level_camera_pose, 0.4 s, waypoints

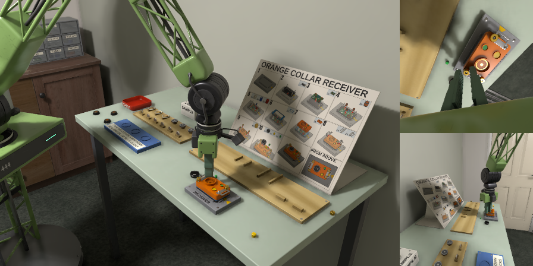R 19 549 809, 0 100 0, -11 0 -99, 16. Camera 1410, -1 46 89, 100 1 0
R505637452500600500489500401016

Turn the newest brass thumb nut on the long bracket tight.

R505636452500600500537500407016
